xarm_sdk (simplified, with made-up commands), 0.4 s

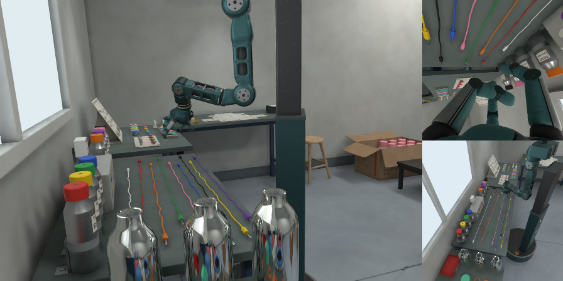R 419 -53 181, 65 -14 -75, 71 46 53, 38, tips 0 29 107, 23 13 153, -23 13 153. Base. Camera -139 1370 447, 24 -95 -20, -97 -23 -5
arm.set_servo_cartesian([419.3, -53.0, 180.6, 144.8, 23.4, 107.4])
arm.set_gripper_position(217)
arm.move_thumb(0.0, 29.4, 106.8)
arm.move_index(22.6, 13.0, 152.5)
arm.move_middle(-22.6, 13.0, 152.5)
base.move(0.0, 0.0, 0.0)

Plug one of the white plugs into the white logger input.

arm.set_servo_cartesian([419.6, -52.8, 180.6, 144.8, 23.4, 107.4])
arm.set_gripper_position(216)
arm.move_thumb(0.0, 29.2, 106.3)
arm.move_index(22.5, 12.8, 152.8)
arm.move_middle(-22.5, 12.8, 152.8)
base.move(21.9, 2.5, 13.6)
